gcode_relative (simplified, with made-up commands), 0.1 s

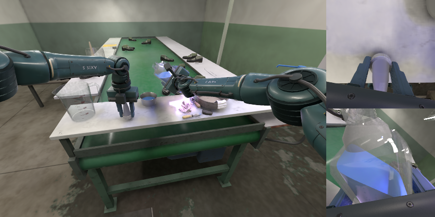R 775 29 130, 92 38 -14, 34 -54 77, 82. L 585 199 25, 1 0 -100, 4 -100 0, 38. Camera 118 7 375, 83 6 -56, 8 -100 0

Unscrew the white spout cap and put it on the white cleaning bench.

T1 G91 G1 X0.0 Y0.0 Z0.0 A0.0 B0.0 C0.0 S75.9
T2 G91 G1 X0.3 Y-0.3 Z-2.0 A0.0 B0.0 C0.0 S32.2
